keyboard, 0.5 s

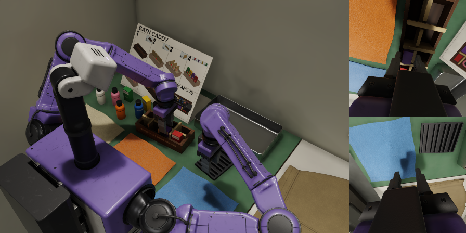R 114 900 690, 0 100 0, 62 0 78, 39. L -36 972 930, 0 100 0, 54 0 84, 36. Base. Camera 1062, 0 70 71, 100 0 0

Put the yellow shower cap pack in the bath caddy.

L> a24 r36 w51 e6
